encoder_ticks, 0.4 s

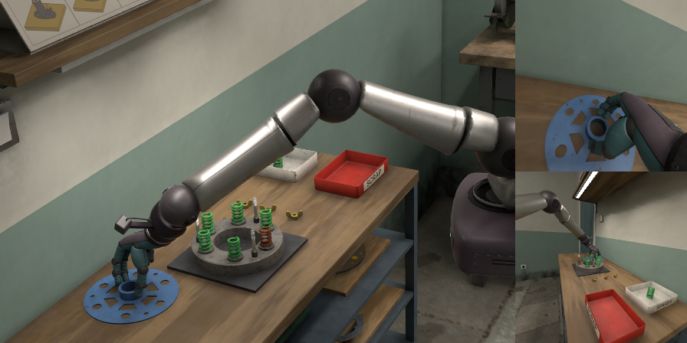R joints -17 67 15 52 120 -41 -78, 777 237 868, 18 23 -96, 79 -61 0, 49, tips 15 14 125, 24 78 125, 6 78 125, -10 43 56, -22 42 51. Torso joints 676. Camera 80 1542 1815, 27 -85 -44, -96 -26 -8
1860,2813,2216,2640,3410,1581,1163,49,15,14,125,24,78,125,6,78,125,-10,43,56,-22,42,51,676

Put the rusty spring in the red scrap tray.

1884,2714,2245,2706,3429,1547,1132,52,15,13,125,24,80,125,7,80,125,-10,41,64,-21,39,58,676
